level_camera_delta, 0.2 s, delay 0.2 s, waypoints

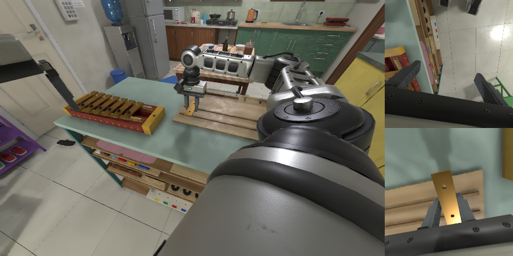R -2 344 481, 0 100 0, -95 0 31, 32. L -287 155 180, 0 100 0, -63 0 -78, 110. Base. Head -51 44. Camera 429, 0 70 71, 100 0 0

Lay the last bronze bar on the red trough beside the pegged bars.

R447492499501501501485 L501500500500500500500 B500500500
